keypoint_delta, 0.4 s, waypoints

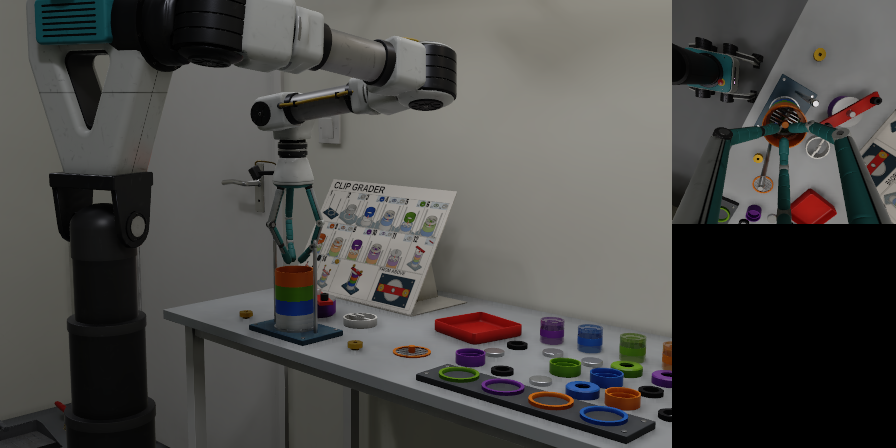R -86 324 1762, 0 100 0, 73 0 69, 16, tips 0 -15 200, 13 7 200, -12 7 200. Base. Camera 1283, 0 14 99, 100 1 0

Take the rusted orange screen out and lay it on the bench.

R499534502504501503498501496t500500500i500500500m500500500
